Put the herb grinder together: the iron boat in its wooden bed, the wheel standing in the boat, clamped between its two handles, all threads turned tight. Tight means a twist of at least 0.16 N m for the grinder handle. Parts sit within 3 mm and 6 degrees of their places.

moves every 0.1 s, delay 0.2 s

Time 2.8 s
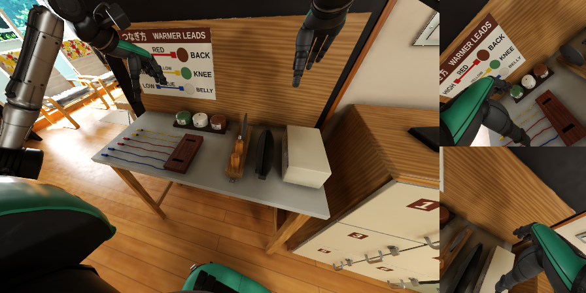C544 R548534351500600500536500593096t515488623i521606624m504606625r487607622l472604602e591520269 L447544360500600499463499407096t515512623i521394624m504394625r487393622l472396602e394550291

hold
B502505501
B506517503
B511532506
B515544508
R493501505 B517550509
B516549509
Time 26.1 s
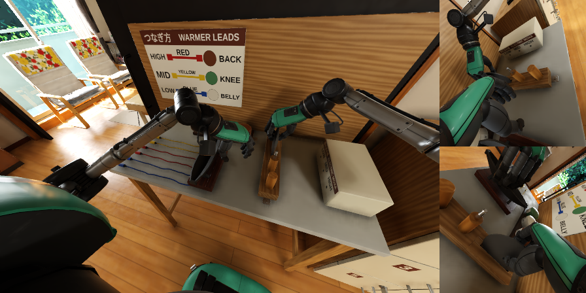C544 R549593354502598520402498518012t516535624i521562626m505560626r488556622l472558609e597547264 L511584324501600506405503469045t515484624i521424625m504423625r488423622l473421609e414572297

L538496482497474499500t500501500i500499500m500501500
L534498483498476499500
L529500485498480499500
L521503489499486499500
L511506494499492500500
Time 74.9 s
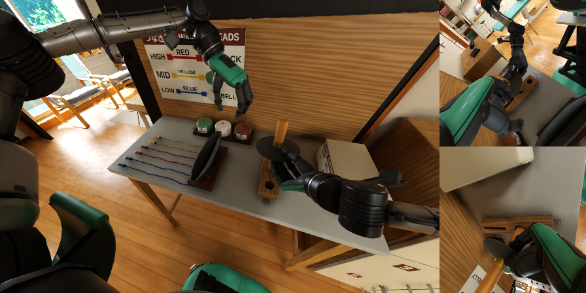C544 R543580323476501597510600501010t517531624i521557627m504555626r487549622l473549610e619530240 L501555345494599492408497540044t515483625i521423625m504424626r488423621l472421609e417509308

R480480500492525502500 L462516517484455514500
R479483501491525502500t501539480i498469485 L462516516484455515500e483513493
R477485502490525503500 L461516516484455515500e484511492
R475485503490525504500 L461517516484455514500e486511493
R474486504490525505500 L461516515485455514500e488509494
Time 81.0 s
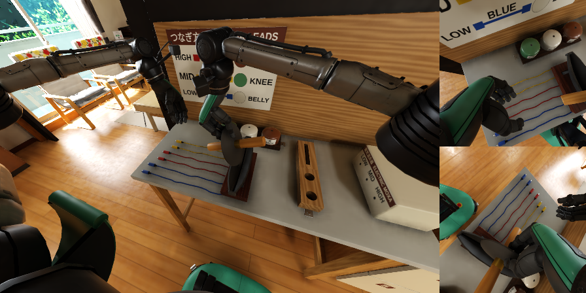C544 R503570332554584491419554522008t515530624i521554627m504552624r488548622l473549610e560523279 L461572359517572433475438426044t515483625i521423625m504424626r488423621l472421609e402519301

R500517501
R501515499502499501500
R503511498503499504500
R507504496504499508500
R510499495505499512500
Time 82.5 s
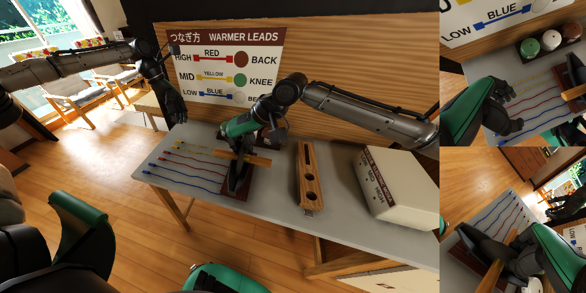C544 R512582329509599512403506522008t515530624i521554626m502552624r488549622l473549610e596542266 L461572359517572433475438426044t515483625i521423625m504424626r488423621l472421609e402519301

hold
hold
R500502499t500523492i499483493m502495497r500497498
Rt500502500i500498500m500499500r500499500
Rt500499500i498501500m500501500r500501500l500501500
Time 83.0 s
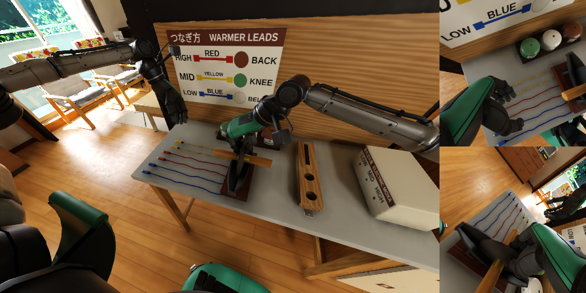C544 R513582329508599513403505522008t515529624i523553627m502552624r488549622l473549610e596542266 L461572359517572433475438426044t515483625i521423625m504424626r488423621l472421609e402519301

Rt500500499i496503500m499502500r500502500l500502500
Rt500500499i499503500m499503500r500503500l500503500
Rt500499500i500503500m499503500r500503500l500504500
Rt500496500i500511499m499509500r500507500l500509500
Rt500497500i500509499m501509500r500510500l500512500
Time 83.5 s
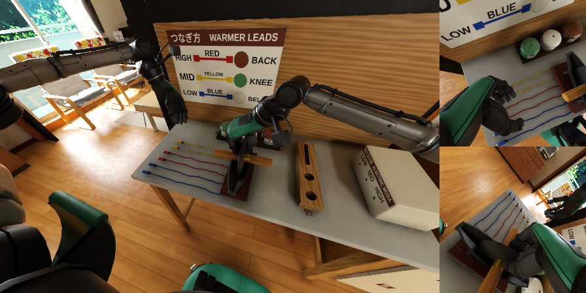C544 R513582329508599513402505522015t515526624i521557627m501555625r488552622l473552609e596542266 L461572359517572433475438426044t515483625i521423625m504424626r488423621l472421609e402519301

Rt500501500i500506499l500508500
Rt500505500i500501500m502503501r500508500l500507500
R500496500t501500500i500504500m502506501r500509500l500508500
R500491500t500493500i500510500m501511501r500513500l501511500
R500480499t500491500i500510500m501511500r500511500l500511500
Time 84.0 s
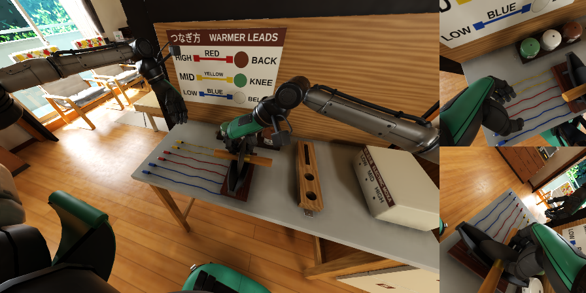C544 R513582329508599513402505522024t515527624i521566626m503565625r488565622l473566610e596542266 L461572359517572433475438426044t515483625i521423625m504424626r488423621l472421609e402519301

R501468499500501501500t500493500r500507500l500509500
R504464499499509504500e506484497 L502500499
R510474498498524509500e518489487 L506501497
R516486496497537514500e528497477 L514502493
R519495495497542517500e530503472 L523504489
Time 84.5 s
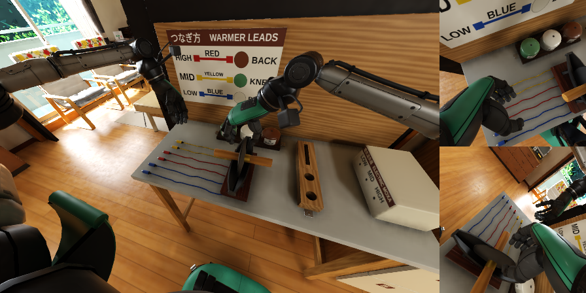C544 R514569329504599511407500536044t515517624i521576626m504576625r488576622l473579610e599537264 L462572359517572433475438426044t515483625i521423625m504424626r488423621l472421609e403519301

R520500494497543518500 L533506485
R519505493497543518500 L541509481
R520512492496544518500 L547510478
R522519491496544518500 L550510477500499499500e515495510
R523524490496544517500 L547512476e516494510
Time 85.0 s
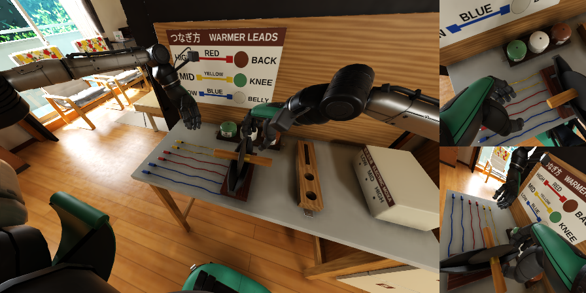C544 R523570326482598510460483590044t515517624i521576626m504576625r488576622l473579610e612540251 L479576351517572433475437426044t515483625i521423625m504424626r488423621l472421609e406518304

R523527489497543517500 L540516475e513496508
R517529493497536514500 L530519474e511500507
R506533499498524509500 L520521476e505503504
R496532504498512504500 L512520480e501505502
R494523505 L505514486e499502500
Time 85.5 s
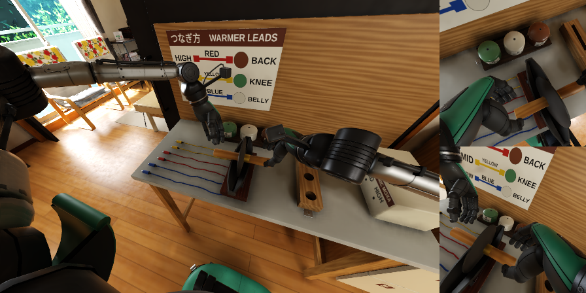C544 R532583323467592523526486595044t515517624i521576626m504576625r488576622l473579610e614552243 L497584339517572433476437426044t515483625i521423625m504424626r488423621l472421609e412516308

R495515503 L502509491
hold
R499502500
hold
hold
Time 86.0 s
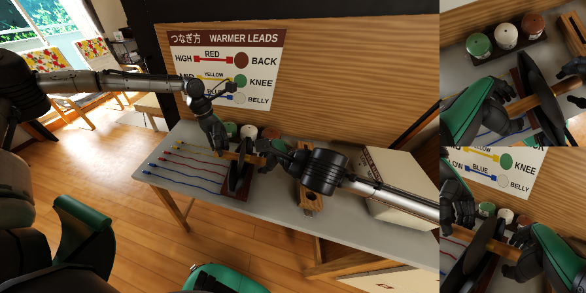C544 R530591324467592523530487594044t515517624i521576626m504576625r488576622l473579610e612556245 L499589335518572433476438426044t515483625i521423625m504424626r488423621l472421609e412518308

hold
hold
R500500501 L500500500
hold
hold
hold
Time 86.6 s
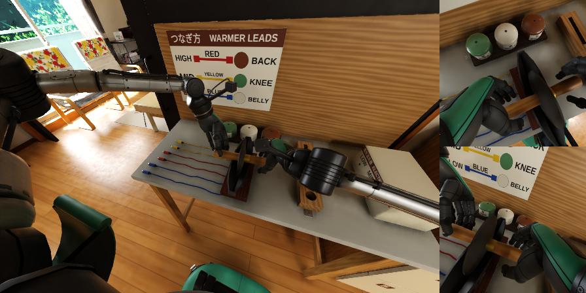C544 R530591325467592523530487595044t515517624i521576626m504576625r488576622l473579610e612556245 L499589335518572433476438426044t515483625i521423625m504424626r488423621l472421609e412518308

R500498500501499499500t500501500i500499500m500499500r500496500l500497500 L499500499499499500500t500496500i500504500m500504500r500504500l500504500
R501496500502499499500t501510499i500495499m500498499r500494500l500493500 L498501497499498500500t500494500m500505500r500505500
Rt500503500i500497500m500498500r500498500l500501500 L498501498499498500500i500504501m500506500l500504500
Rt500504500i500495500m500495500r500495500l500498500 Lt500495500i500504501m500506500r500504500l500504500
Rt499502500i500496500r500494500l500498499 L500499500t500496500i500505500m500506500r500504500l500504500
Rt500503500i500495500m500495500l500498499 Lt500496500i500507500m500506500r500504500l500505500
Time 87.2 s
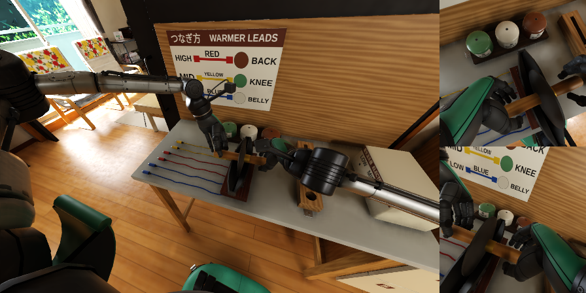C544 R530590325468592524529485595036t515523624i521572625m504574625r488572622l473576610e612556245 L499589334520571433477437426034t515477625i521427626m504429626r488428621l472426609e411518307

Rt500503500i500495500m500495500r500494500l500496500 Lt500495500i500507500m500506500r500504500l500505500
Rt500503500i500495500m500495500r500494500l500495500 Lt500498500i500506500m500501500r500504500l500506500
Rt500503500i500495500m500495500r500499499 Lt500498499i500502499m500502499r500506500l500507500
Rt500499500i499500500m500495500l500495500 Lt501483495i499509497m500505498r500507500l501507500
Ri500501500m500498500l500495500 Lt503468488i499516494m501509496
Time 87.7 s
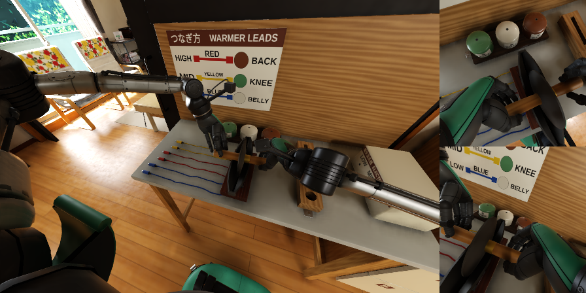C544 R530590325468592524529485595026t515525624i521565626m504566625r488564622l473570609e612556244 L499589334520571433477437426025t515475625i522435626m504435626r488435621l472434609e411518307

Rt501516496i500491497m500497498r500498500l500493500 Lt505459482i499521492m501512495r500505498
Rt503531489i499483494m500493496r500497499 Lt505461482i499521492r501507498
Rt504539483i499478492m500489495r500495499 Li498522492m500513495
Rr500494498 Lr501507498
R500499500499499500500i499477492m501488496 L500500499501500500500
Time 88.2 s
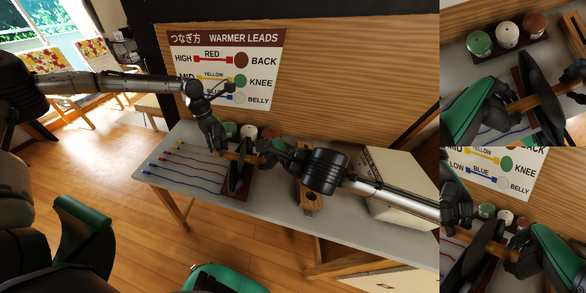C544 R530590325468592524529485595022t515528624i521564625m504565625r488564621l473562609e612556245 L499589334519571433477437426021t515472624i522436625m504436625r487437622l473440609e411518307

R501499501495500501500t504536484m501488495r501494498 L500500499505500499500
R501500501491500503500i499477491 L499499498510500498500e487507493
R500500502487500504500 L498499498514500497500
R500500502484500505500 L498499497516499496500t504463483i501523491r501509497
R501501502482500505500 L499498497517499495500
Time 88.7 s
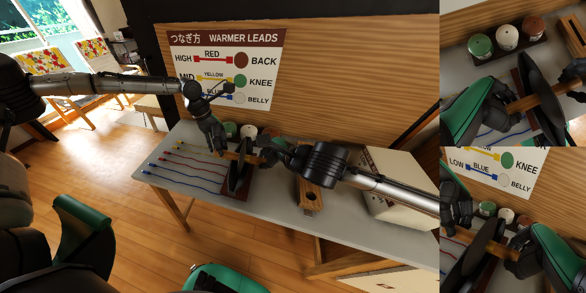C544 R530590325466592518529491595021t515528624i521564626m504564625r488564621l473561609e612555245 L499589334521575437476442422021t515471624i519435626m503435626r487437622l473440609e408519306

R500501501483500505500 L499498497516500495500
R500500501486500504500t505538483i498480492m500490497r500496499e495493509 L500498497514500496500
R499500501489499504500 L500499498512500497500
R499500500493499502500 L500499499508500498500
hold
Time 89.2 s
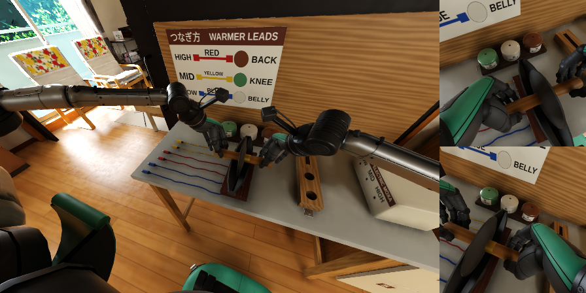C544 R530590325459591494528519594021t515527624i522562625m505564624r488563621l473561609e609552250 L499588334527587459472466410020t516471624i523435626m503436626r488438623l473440609e400522300

hold
R499500499500500500500 L500500500500499500500t502464484r501510496e500503501
R499500498507500498500 L500501501493499503500e506502507
R498499498513500496500 L501501502487500505500
R499499498511500496500 L501501502490500504500
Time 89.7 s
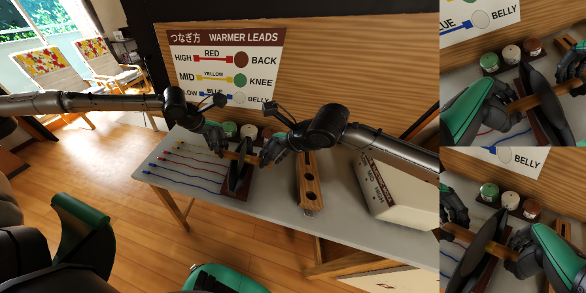C544 R530590325457590489528525593021t515527624i522563625m504564625r487563621l473561609e609551251 L499589334529588464472472408020t516471624i523435626m503435626r487437623l473440609e398523298

R499500499t505538482r501495498 L501500501496500502500
Lt503462483r501508497
hold
L499500499500500500500
R498499500500501499500t504537483i497478491r500494498 L499500501500501499500
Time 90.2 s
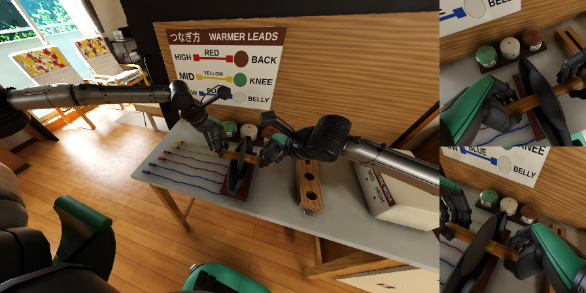C544 R530590325461592500528512595021t516528624i523564625m504564625r488564621l473561609e610552249 L499588334525584452473459413021t515472624i523436625m503436626r488438622l473440609e402522301

R497498500500501498500 L498501502499501498500
R498499501500501498500
R499499501
R500500500
hold
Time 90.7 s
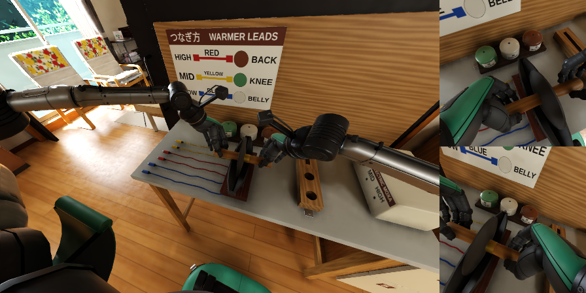C544 R530589325462593500529511595021t515528624i519564625m504564625r487564621l473561609e610552250 L499589334527583452472459413021t515472624i523436625m503436626r488438622l473440609e401523301

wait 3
R500501500 Lr501509496
hold
hold
Rt503528490i501483495m500492497r501495498 Lt502470489i497517494m501509496r500506497
Rt501510498i501494499m500497499r500498499 Lt500489498i499506499m500503499r500502499
Rt500499500i499500500m500501500r500501500 Lt500501500i501500500m500499500r500499500l500499500
Rt500499500i499501500r500501500l500502500 Lt500501500i501499500l500498500
Rt500499500i499502500m500502500r500502500l500503500 Lt500501500i500498500m500498500r500498500l500497500
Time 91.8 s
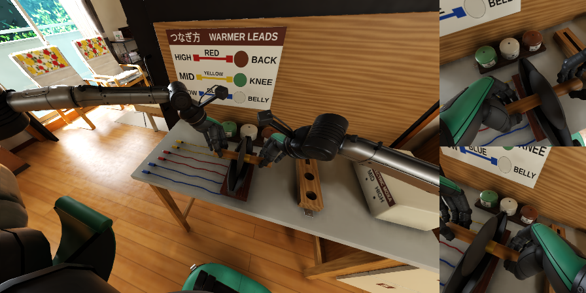C544 R530589325462593501529511595023t514526624i519565626m504565626r487564622l473561609e609552250 L498589334527583452472459413023t516474625i523435626m503436626r488438622l473440609e401523301

Rt500499500i500502500m500502500r500503500l500503500 Lt500501500i500498500m500498500r500497500l500497500
Rt500495499i500506499m500505499r500506500l500507500 Lt500505500i500495500m500495500r500493500l500493500
Rt501496500i501506500m500504500l500509500 Lt500504500i499495500m500495500r500493500l500491500
Rt501498500i502503500 Lt499502500i498497500l500492500
Ri502500500l500504500
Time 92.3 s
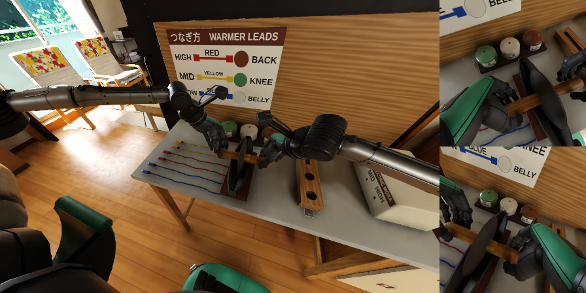C544 R530590325463593501530511595034t515522624i519571625m504570625r487570622l473569609e609552250 L498589334526583452472459413033t516478625i523430626m503430626r488431622l473431610e401523301

R500499500t500498500i501502500m500504500r500504500l500505500 L500499500m501499500r500498500l500497500
R502495500t500492500i500508500m500509499r500509500l500509500 L499496502t500506500i499494500m501493500r500493500l500492500
R504490499 L497491505t500507500i500492500m500492500r500492500l500491500
R508480498i500505500m500504500 L494483509
R512472497 L490476512m500497499
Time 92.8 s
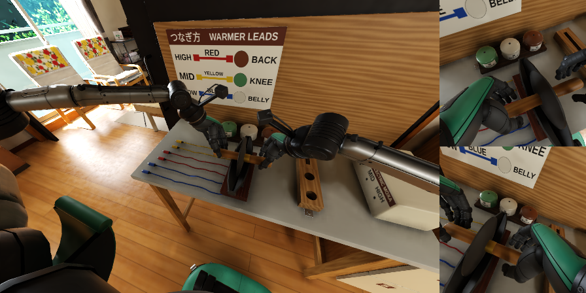C544 R531588325463593501530511595047t515516624i520578625m504578625r487579622l472580609e610551250 L498587335526583452472459413044t515483625i521424626m504423626r488423622l473420610e401523301

R518464491e512481489 L482469513
R522462484e516479482 L475466512
R522466480 L472469508
R519473480 L474475504
R514483485 L480484502
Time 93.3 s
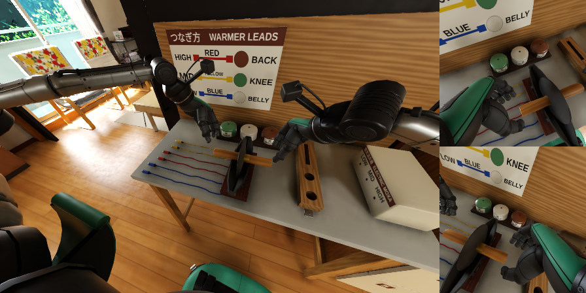C544 R539572320463593501530511595050t515514624i521579625m504579625r487580622l473581609e616543243 L488573341527584452472459413050t515485625i521421626m504420625r488421622l473418610e396522296

R509489491 L488490502
R504495496 L495496501
L498498501
hold
R500500500
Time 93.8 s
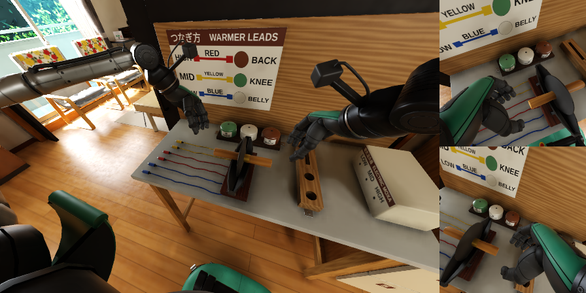C544 R544567315463593501530511595050t515514624i521579625m504579625r487580622l473581609e619541238 L482568342526583452472459413050t515485625i521421626m504420625r488421622l473418610e394523293

hold
hold
hold
hold
hold
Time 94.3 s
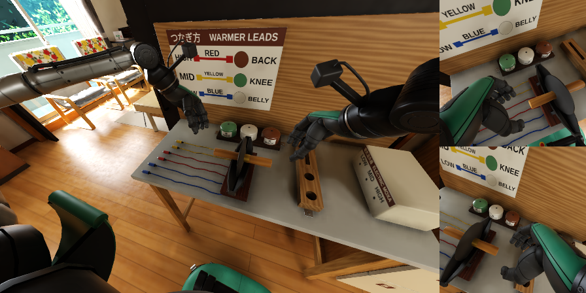C544 R544567315463593501530511595050t515514624i521579625m504579625r487580622l473581609e619541238 L482568342526583452472459413050t515485625i521421626m504420625r488421622l473418610e394523293

hold
hold
hold
hold
hold
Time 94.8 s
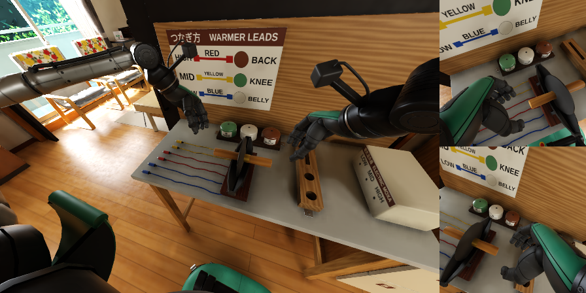C544 R544567315463593501530511595050t515514624i521579625m504579625r487580622l473581609e619541238 L482568342526583452472459413050t515485625i521421626m504420625r488421622l473418610e394523293

done
